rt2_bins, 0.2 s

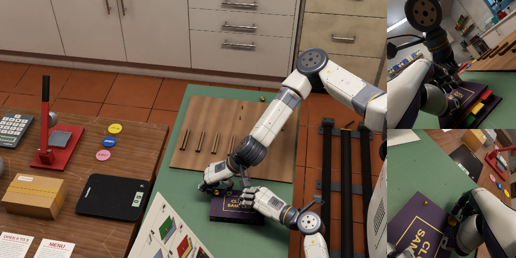R 554 -205 26, 0 -1 -100, 99 14 0, 13, tips 17 27 107, 18 67 108, 6 44 74, -10 40 66, -22 39 59. L 444 -179 49, 63 -30 -71, -64 31 -70, 14, tips 15 -33 124, 21 -62 126, 4 -62 125, -12 -63 122, -28 -65 109. Base. Camera 378 761 1304, 17 -69 -71, -98 -20 -4

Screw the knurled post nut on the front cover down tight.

0 128 128 127 128 128 127 237 128 132 127 128 124 128 128 128 128 128 128 128 128 128 128 128 128 128 128 128 128 149 128 128 128 128 128 128 128 128 128 128 128 128 128 128 128 128 128 128
